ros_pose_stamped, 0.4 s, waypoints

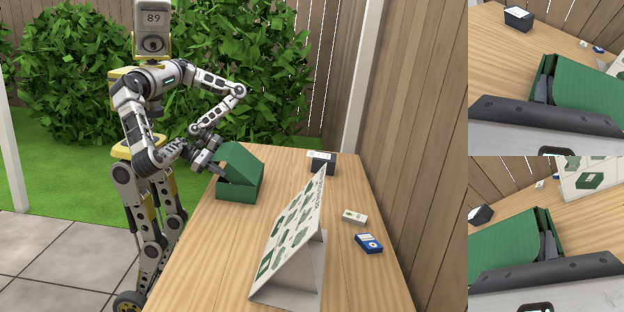R 386 -101 114, 91 3 -41, -2 -99 -12, 2. L 374 112 116, 91 9 -41, 15 -98 11, 2. Base. Camera 751 -1349 749, -23 89 -39, 96 27 5
right_pose: {position: {x: 0.3860, y: -0.1014, z: 0.1137}, orientation: {x: -0.840, y: 0.042, z: -0.540, w: 0.042}}
right_gripper: {position: 0.0018}
left_pose: {position: {x: 0.3738, y: 0.1122, z: 0.1159}, orientation: {x: 0.834, y: 0.093, z: 0.545, w: 0.008}}
left_gripper: {position: 0.0018}
base: {forward: 0.0000, left: 0.0000, turn_left: 0.000}

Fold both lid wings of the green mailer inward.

right_pose: {position: {x: 0.3825, y: -0.1030, z: 0.1014}, orientation: {x: -0.813, y: 0.011, z: -0.581, w: 0.038}}
right_gripper: {position: 0.0000}
left_pose: {position: {x: 0.3679, y: 0.1149, z: 0.1000}, orientation: {x: 0.811, y: 0.065, z: 0.581, w: -0.003}}
left_gripper: {position: 0.0003}
